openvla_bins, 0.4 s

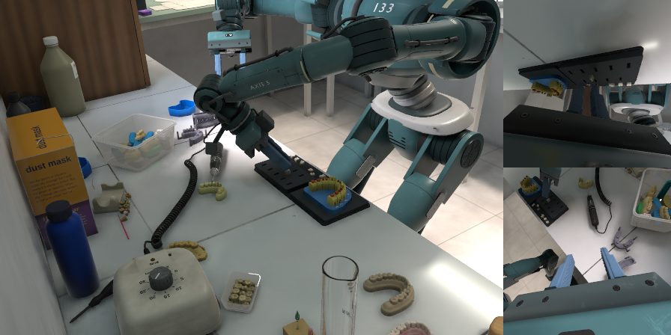R -53 -231 1171, 4 99 -17, -100 4 4, 50. L 68 -14 957, 69 62 37, 2 -53 85, 14. Base. Camera 515, -6 -87 -49

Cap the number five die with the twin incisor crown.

128 128 128 128 128 128 115 122 129 127 120 58 79 32 128 128 128
